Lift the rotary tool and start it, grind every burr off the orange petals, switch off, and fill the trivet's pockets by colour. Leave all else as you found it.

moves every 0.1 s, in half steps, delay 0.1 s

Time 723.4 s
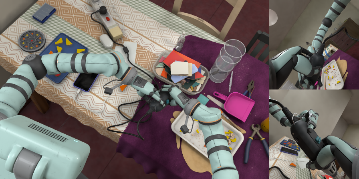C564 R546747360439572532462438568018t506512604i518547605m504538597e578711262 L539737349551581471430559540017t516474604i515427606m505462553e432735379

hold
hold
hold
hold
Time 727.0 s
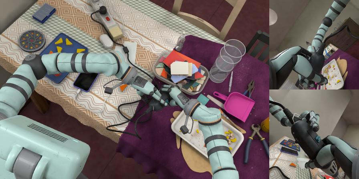C564 R546747360439572533462437568018t509511606i516545602m504538596e578711261 L539737349551581472429559540051t513503605i513416605m505463562e432735379

Li500503500
hold
hold
hold
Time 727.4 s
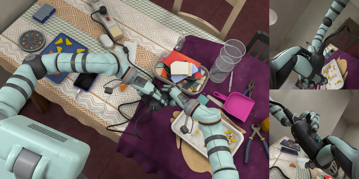C564 R546747360439572533462437568018t509511606i516545602m504538596e578711261 L539737349551581472429559540050t513503605i513419605m505463562e432735379

hold
hold
hold
hold
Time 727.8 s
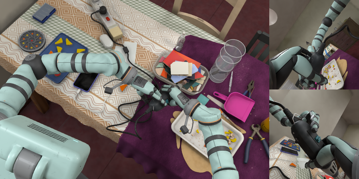C564 R546747360439572533462437568018t509511606i516545602m504538596e578711261 L539737349551581472429559540050t513503605i513419605m505463562e432735379

hold
hold
hold
hold
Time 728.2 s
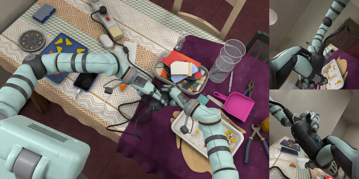C564 R546747360439572533462437568018t509511606i516545602m504538596e578711261 L539737349551581472429559540050t513503605i513419605m505463562e432735379

hold
hold
hold
hold
